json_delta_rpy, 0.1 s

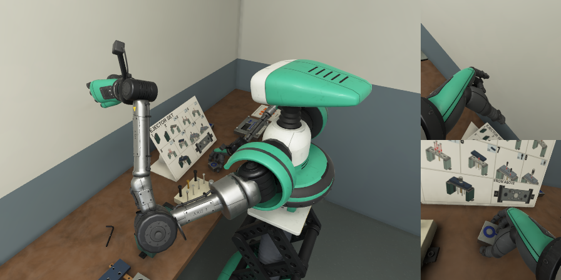R 394 -182 866, 19 34 -92, 90 -43 3, 44, tips 15 7 124, 15 87 125, 6 44 74, -10 41 66, -21 40 59. L 494 269 1479, 65 -73 -21, -71 -68 18, 72, tips 15 12 123, 16 -106 124, 6 -43 75, -10 -40 66, -21 -39 60. Base. Camera -153 745 1789, 43 -70 -57, -85 -52 0

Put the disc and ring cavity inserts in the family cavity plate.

{"right": {"position": {"x": -0.2, "y": -0.2, "z": -0.4}}, "left": {"grip": 0.74}}
